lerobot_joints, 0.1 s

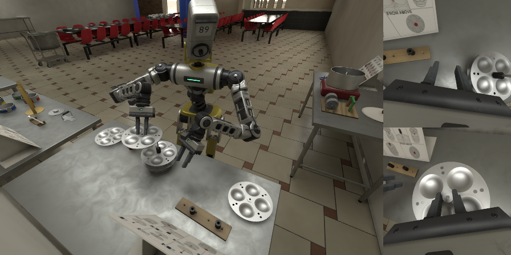R joints 64 44 -54 125 -127 92 51, 469 -137 228, 57 16 -80, 27 -96 1, 25. L joints 47 27 -42 107 -135 87 18, 520 84 158, 48 -31 -82, -55 -83 0, 39. Torso joints 416. Base. Camera 1003 310 740, -75 -28 -60, -34 94 -1
{"right_j1.pos": 63.7, "right_j2.pos": 44.1, "right_j3.pos": -54.4, "right_j4.pos": 125.2, "right_j5.pos": -127.0, "right_j6.pos": 92.4, "right_j7.pos": 50.8, "right_grip.pos": 23, "left_j1.pos": 47.0, "left_j2.pos": 27.4, "left_j3.pos": -42.2, "left_j4.pos": 107.1, "left_j5.pos": -135.3, "left_j6.pos": 86.8, "left_j7.pos": 17.8, "left_grip.pos": 36, "t1.pos": 416.4, "forward.pos": 0.0, "left.pos": 0.0, "turn_left.pos": 0.0}

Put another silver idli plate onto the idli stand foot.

{"right_j1.pos": 64.4, "right_j2.pos": 39.7, "right_j3.pos": -56.0, "right_j4.pos": 129.1, "right_j5.pos": -128.4, "right_j6.pos": 96.6, "right_j7.pos": 56.4, "right_grip.pos": 0, "left_j1.pos": 47.0, "left_j2.pos": 27.4, "left_j3.pos": -42.2, "left_j4.pos": 107.1, "left_j5.pos": -135.3, "left_j6.pos": 86.7, "left_j7.pos": 17.8, "left_grip.pos": 36, "t1.pos": 416.4, "forward.pos": -0.3, "left.pos": 0.0, "turn_left.pos": 0.0}
